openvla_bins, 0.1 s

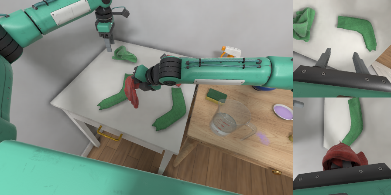R -56 -61 592, -63 10 77, 73 41 54, 4. L -177 -258 683, -1 61 79, -4 79 -61, 59. Base. Head 12 52. Camera 1375, 0 -61 -79

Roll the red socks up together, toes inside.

129 126 124 149 121 110 12 128 128 128 128 128 128 138 128 128 128 128 128
